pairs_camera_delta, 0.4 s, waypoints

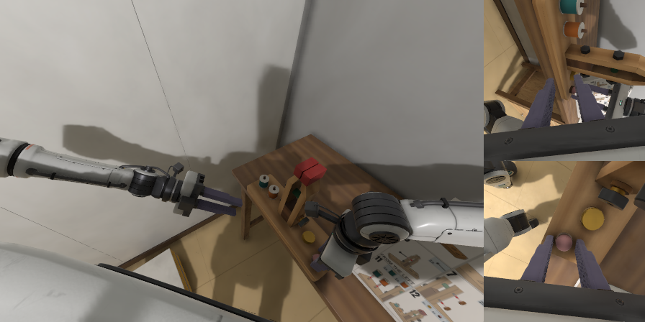R 212 264 446, 0 69 73, 66 -54 51, 38. L -21 140 499, 90 33 29, 44 -77 -46, 33. Base. Head 15 47. Camera 562, 0 -68 -73

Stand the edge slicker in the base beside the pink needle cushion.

R: position x=+53 y=-72 z=-23 rotation rx=-4.3 ry=+5.9 rz=+5.0 | L: position x=+0 y=+0 z=+0 | base forward=+0 left=+0 turn_left=+0.0 | head pan=-0.1 tilt=+0.0
